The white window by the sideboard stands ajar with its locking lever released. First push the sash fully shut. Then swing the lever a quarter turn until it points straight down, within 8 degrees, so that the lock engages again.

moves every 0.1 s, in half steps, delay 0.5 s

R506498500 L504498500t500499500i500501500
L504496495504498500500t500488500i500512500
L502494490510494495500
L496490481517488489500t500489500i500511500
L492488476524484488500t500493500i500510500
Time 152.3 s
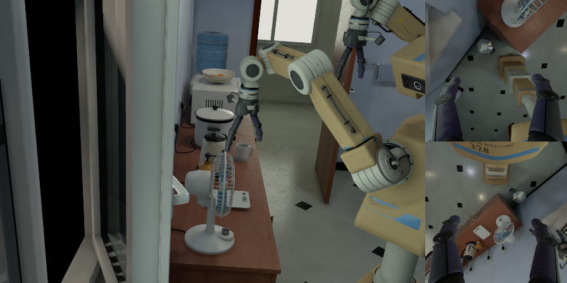C522 R609575596500600500428500430126t500426646i500574647e669549597 L531629579500600500572500570126t500575646i500426647e565560532

L491488473529482486500t500494500i500511500
L492486471530480484500t500495500i500511500
L490488470530480484500t500494500i500511500
L491488473529482486500t500493500i500511500
L489488472529480486500t500493500i500511500
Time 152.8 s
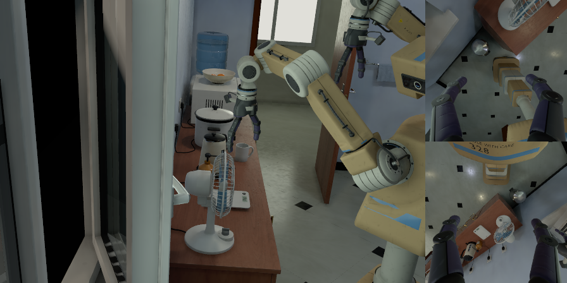C522 R609575596500600500428500430126t500426646i500574647e669549597 L529627576506599512566487574104t500561646i500440647e558560520

L489488472529480486500t500492500i500511500
L489488468531480486500t500492500i500512500
L489488468531480486500t500492500i500505500
L490488466529480486500t500492500i500505500
L489486463529480486500t500492500i500504500
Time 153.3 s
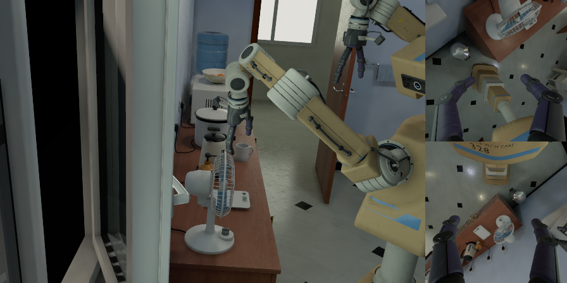C522 R609575596500600500428500430126t500426646i500574647e669549597 L526625569514590540548458577078t500551646i500457647e548568494

L489484461529480486500t500497500i500507499
L490486460528480487500t500487497i500523494
L491486458528480487500t500495500i500501500
L490486453528478487500t500497499i500499500
R504500500 L491482451530478488500t500501501i500489502
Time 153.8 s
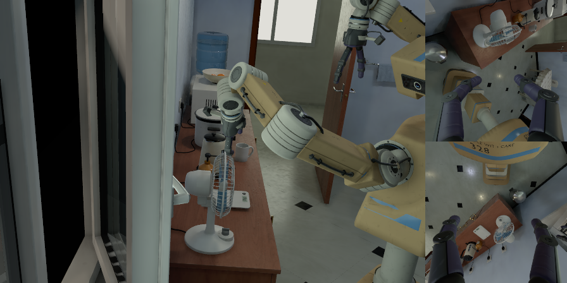C522 R609575596501600500428500430126t500426646i500574647e669549597 L521621561515574566527433569056t500539646i500467647e545584472

L491482447530478488500
L491482445528476489500e530578460
L492480443526476489500e540566464
L492480439526476489500e543562467
L494478433528474489500e547562469
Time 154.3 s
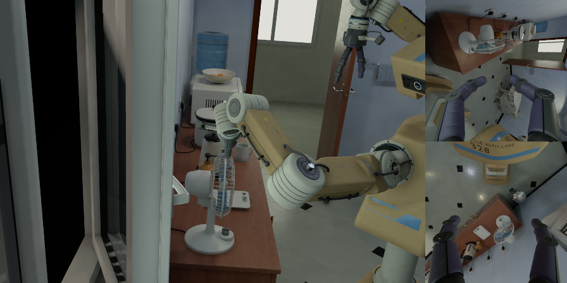C522 R609575596501600500428500430126t500426646i500574647e669549597 L517617550507551586506414551042t500532646i500473646e549605456

L493478429525474490500e551560475
L493478429525474490500e547550480
L494478427525474490500e548544480
L494478422523474490500e550540483
L493478418523474490500
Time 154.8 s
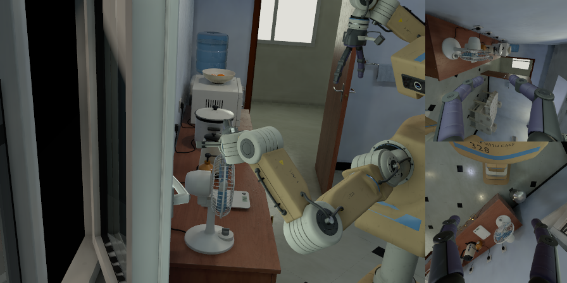C522 R609575596501600500428500430126t500426646i500574647e669549597 L513612533489528595487404526045t500531646i500470646e560625446

L492476415523472490500
L491476413524470488500
L492478411524472488500e545518490
L489478408523472490500
L486478404523472490500
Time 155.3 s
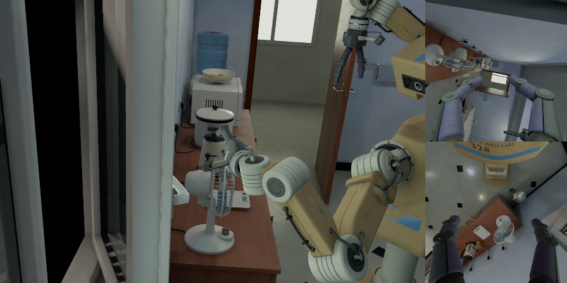C522 R609575596501600500428500430126t500426646i500574647e669549597 L510607513468509594475403500045t500531646i500470646e573637441

L480480402524470488500
L476482401524472488500
L477484410521474489500
L479486421521478491500
R506498500 L483488440516484493500
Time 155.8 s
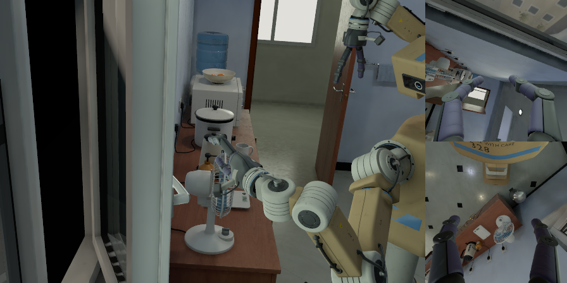C522 R609575596500600500428500430126t500426646i500574647e669549597 L505601488444494583468409472045t500531646i500470646e584642439

L488490454510488495500e496498500
L495492474507492498500
L500496489503496499500
L503496499
L504496501500498500500
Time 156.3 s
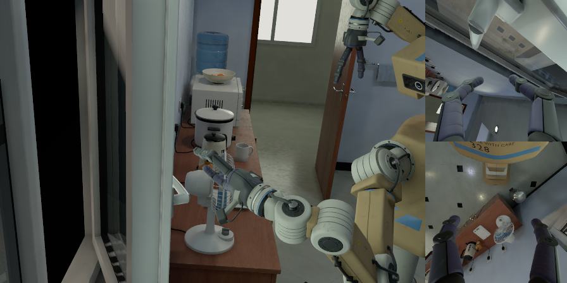C522 R609575596500600500428500430126t500426646i500574647e669549598 L498598465428486568468420449045t500531646i500470646e588642437

hold
hold
hold
hold
L506496502
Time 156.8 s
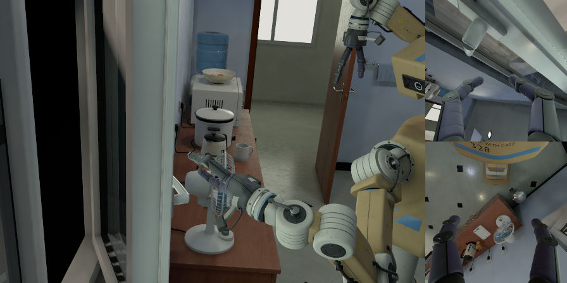C522 R609575596501600500428500430126t500426646i500574647e669549597 L497597461425485565469422446045t500531646i500470646e587642437

L508494501
L508494501
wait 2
L494494493506496496500t500498500i500502500
L480492486512492492500t500495500i500504500
L466490478518488488500
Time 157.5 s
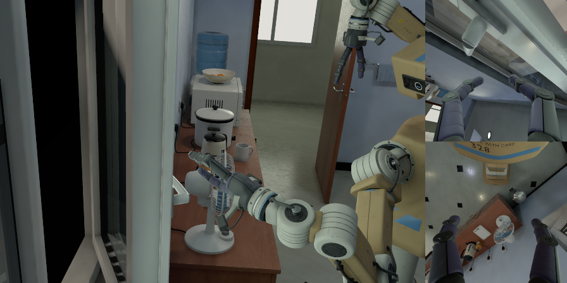C522 R609575596501600500428500430126t500426646i500574647e669549597 L497597462425485564469422446045t500531646i500470646e587642437

L456490474520484486500t500495500i500504500
L456492474520484486500t500495500i500504500
L459494480518486488500t500495500i500504500
L453494477518486488500t500496500i500504500
L443498476518486488500t500497501i500504501
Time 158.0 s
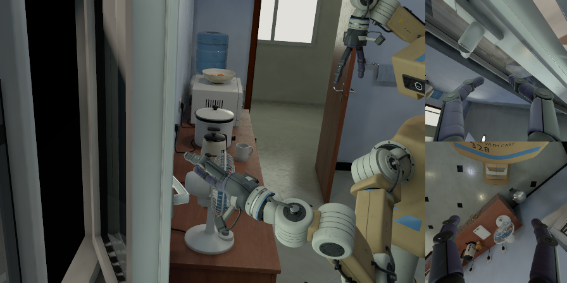C522 R609575596500600500428500430126t500426646i500574647e669549597 L494597459422485560468427440040t500528646i500472646e586642438

L435500475520486486500t500498501i500504500
L430498477520484486500t500497501i500504500e456480513
L427496478523482485500t500497501i500505500
L428494481523482485500t500497501i500505500
L430496481522482487500t500496500i500504500
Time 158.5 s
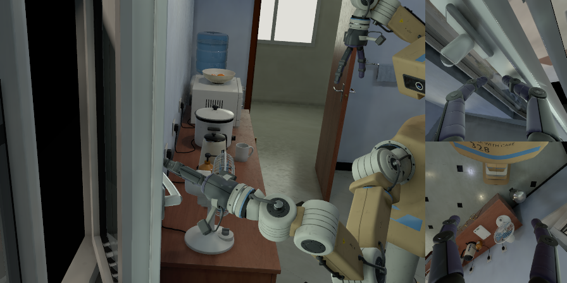C522 R610575596500600500428500430126t500426646i500574647e669549597 L479595452412485546469444423024t500518645i500478646e579638439

L429494483522482487500t500496500i500505500
L428494487522480487500t500496500i500505500
L428494493520480488500t500497501
L435496496517482489500t500497501i500505500
L445494498516484491500i500505500
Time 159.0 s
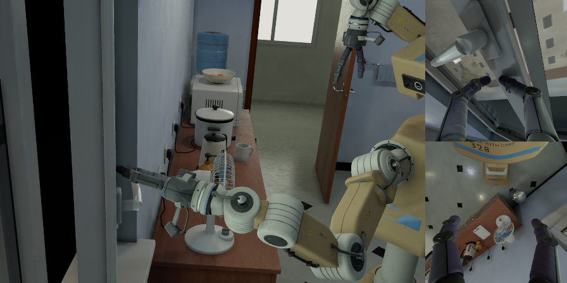C522 R609575596500600500428500430126t500426646i500574647e669549598 L458596446405490531475464410011t500511646i500484646e568631442

L457494500513486494500i500505500
L467494502508488495500i500505500
L476494501508492495500t500496498i500505498
L480494501506494496500t500486493i500519490
L482494502503496499500t500478487i500533478
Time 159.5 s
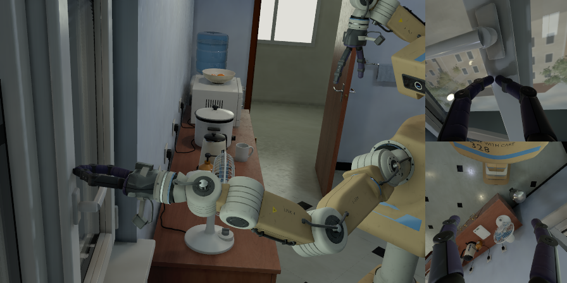C522 R609575596500600500428500430126t500426646i500574647e669549597 L439596443401496515486483402000t500506646i500490647e558621447

Lt500472481i500542468
Li500542469
hold
L488500508500500500500i500541470
L496502520504502500500
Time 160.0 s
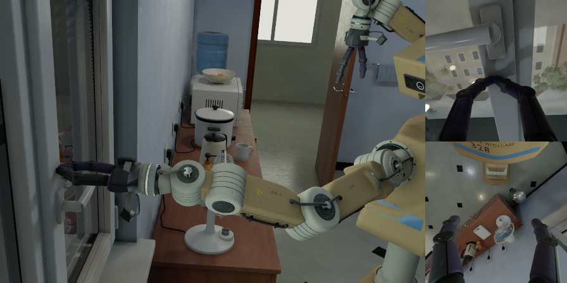C522 R611575596500600500428500430126t500426646i500574647e669549597 L434595442400499508492490401000t500502644i500492646e554614450

L510506536506504500500
L522514558509506499500
L532518573513508501500
L533520571511508500500
L522526558506506500500
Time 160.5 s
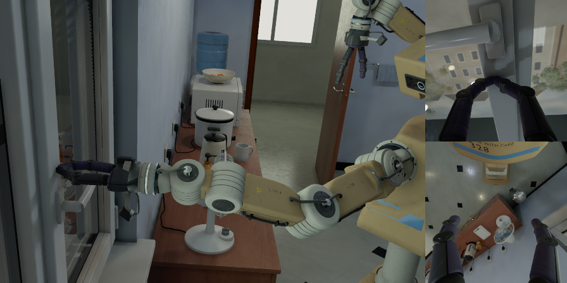C522 R610575595500600500428500430126t500426646i500574647e668549597 L434596443400499508492492401000t500502644i500492645e554615450

L510534540500504500500
L501542526492504499500
L499542514486502499500
L499536508481500499500t500477484i500538473e499508502
L502528507472500500500t500482489i500531481
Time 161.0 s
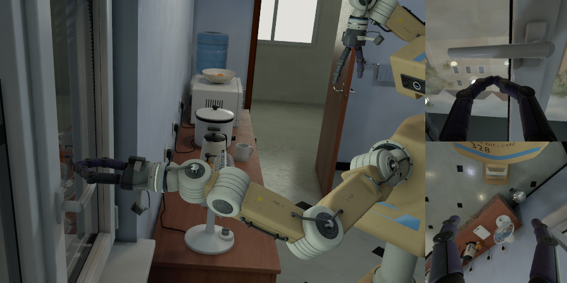C522 R609575596500600500428500430126t500426646i500574647e670548597 L438602459401499512488500401000t500501644i500492646e559625447

L500540504464500499500t500475482i500540470
L497552501458500497500
L495554496457500496500t500473481
L495552492457500496500i500539470
L494550487458498499500i500540470
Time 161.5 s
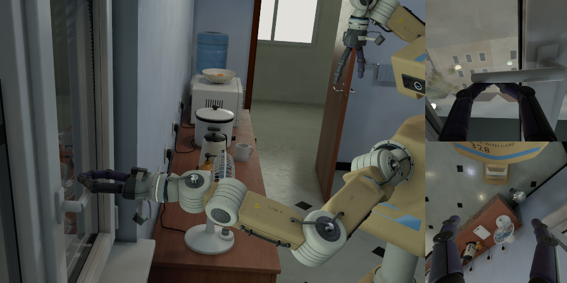C522 R610575596500600500428500430126t500426646i500574647e669549597 L437609463401500513487487402000t500502644i500493646e560626446

L496550483458498499500
L496552481458498499500t500475483i500536473
L496552477456498498500t500481488i500529481
L496552471456498498500t500488492i500520488
L496550466458498499500t500494496i500511494
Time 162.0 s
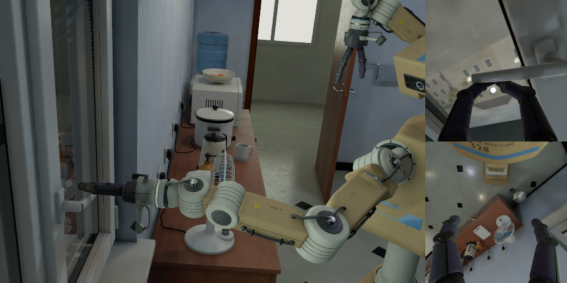C522 R610575596500600500428500430126t500426646i500574647e668550597 L437616464401504513487455412000t500503644i500494646e561625446

L497550463458498499500t500501499i500501499
L499546459460496499500t500501500i500499500e503504497
L498542456460496499500t500500499i500498500e505504498
L499540452457498500500
L501538449457498500500
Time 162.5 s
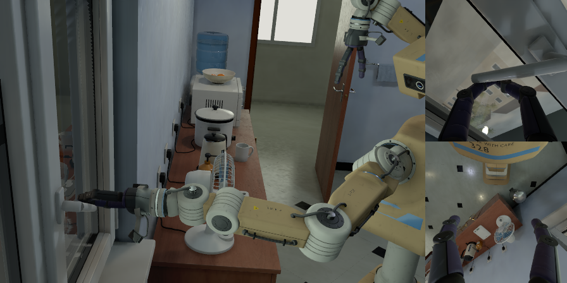C522 R610575597500600500428500430126t500426646i500574647e668550597 L437622462401507511487430430000t500504644i500494646e561623445

L500534446459496501500
L500530444457496500500
L500524444457496500500
L501520442459496501500
L502516441459496501500t500488494i500516491
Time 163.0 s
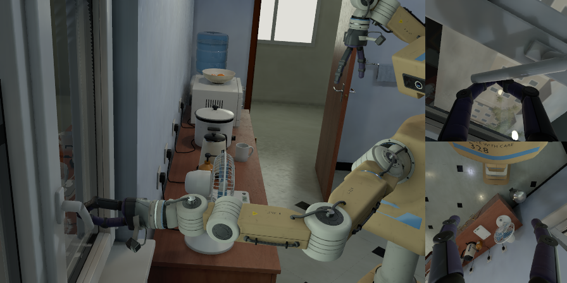C522 R610575597500600500428500430126t500426646i500574647e668550597 L437629458401510508488409461000t500507644i500493645e562623444

L501512438459498501500t500478487i500530479
L501508442463498501500t500476484i500534475
L501504447469496503500t500484490i500526484
L501500453475496503500t500491494i500517490
L501498458480498501500t500498498i500508496
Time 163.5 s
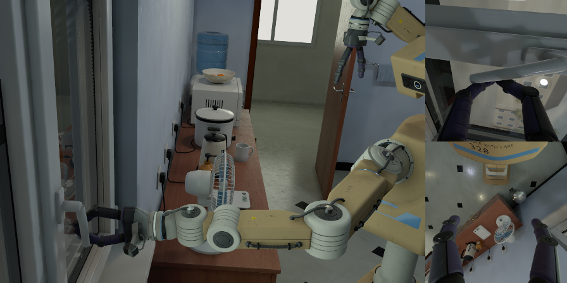C522 R610575597500600500428500430126t500426646i500574647e669549597 L437634451401512503488401494000t500505643i500492645e563621443

Lt500504501i500498501
L502496467493498502500t500504501i500497502
Lt500503501
Lt500497498i500506497
Lt500484491i500523486
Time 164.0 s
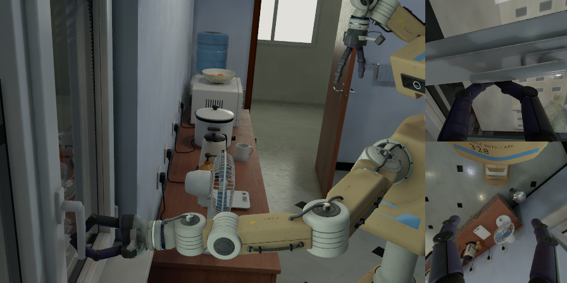C522 R610575597500600500428500430126t500426646i500574647e669549597 L437636446401512501488402516000t500504642i500493644e563619443

L502496468t500474484i500536473
Lt500477485i500534475
Lt500484490i500526483
L501496477t500491494i500518490
L495496492t500497498i500509496
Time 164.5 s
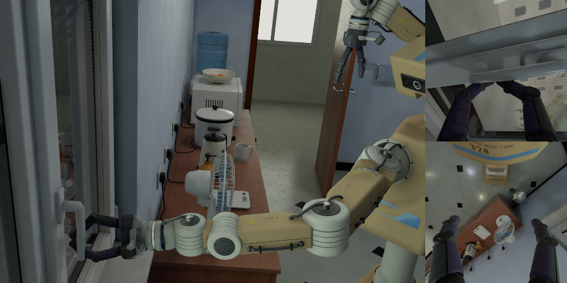C522 R610575597500600500428500430126t500426646i500574647e669549597 L437636445401512501489402517000t500506642i500492644e563619443

L492496510t500504501i500500501
L492496525496500500500t500505502i500496503
L511496537e503508499
L546492542t500499499i500503499e535520477
L576486532t500485492i500522487e557522464
L592486517t500506502i500498502e571520461
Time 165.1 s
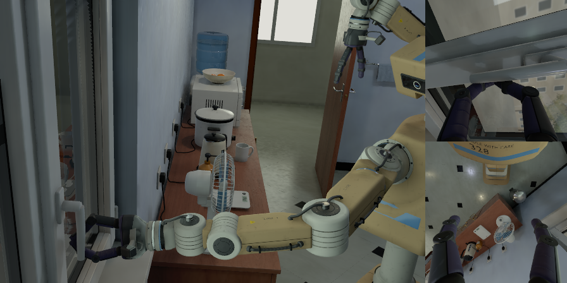C522 R610575596500600500428500430126t500426646i500574647e669549597 L436636446401512500488402517000t500504641i500493643e562619443

L595490503499502502500e576520465
R504500495 L594496491i500494504e581518469
L583498491t500518501i500481501
L564498495t500526501i500472500
L543496500500502500500t500534501i500463500
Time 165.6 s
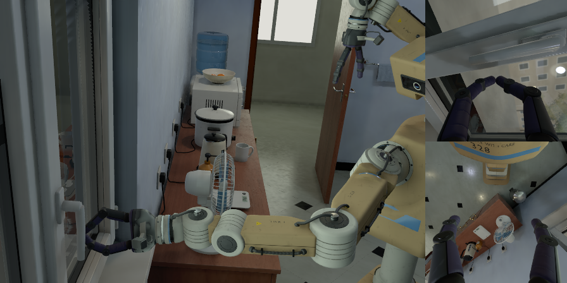C522 R609575596501600500428500430126t500426646i500574647e670549598 L445635453401512499488403519000t500505641i500494644e573623437

L523496501t500536500i500461499
L509496499t500538500i500461499
Li500470499
Lt500514500
Lt500506499i500494499
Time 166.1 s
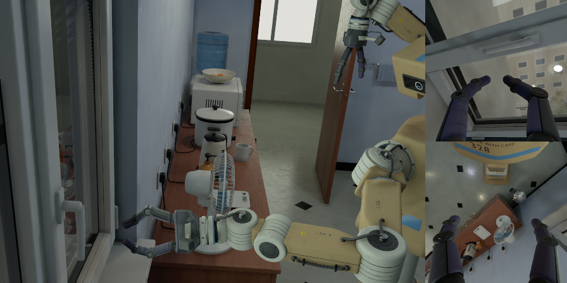C522 R609575596501600500428501430126t500426646i500574647e669549597 L465635452401511499489403519043t500531646i500472648e589625431

hold
Lt500501500i500501500
Lt500498500
Li500501500
hold
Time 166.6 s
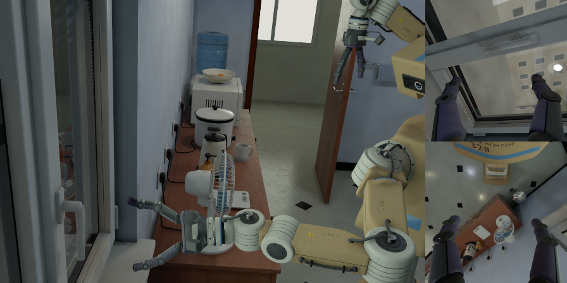C522 R609575596501600500428500430126t500426646i500574647e669549597 L467635452401511500489403519126t500574646i500424647e590625431

hold
hold
hold
hold
hold
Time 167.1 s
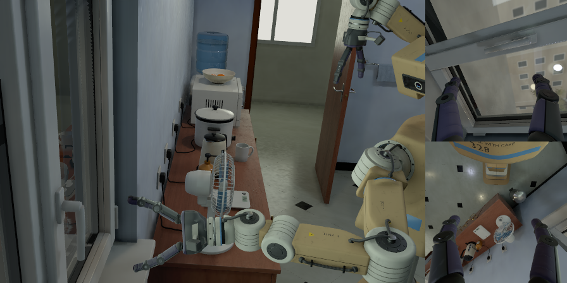C522 R609575596500600500428500430126t500426646i500574647e669549597 L467635452401511500489403519126t500575646i500426647e590625431

hold
hold
hold
hold
hold
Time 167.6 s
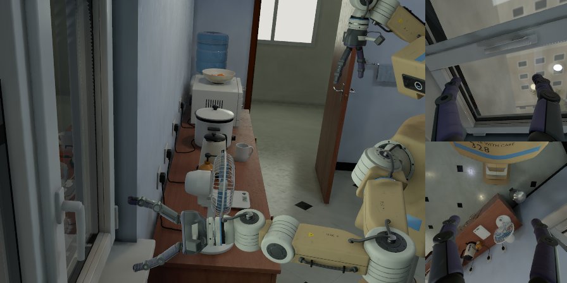C522 R609575596501600500428500430126t500426646i500574647e669549597 L467635452401511500489403519126t500574646i500426647e590625431

done
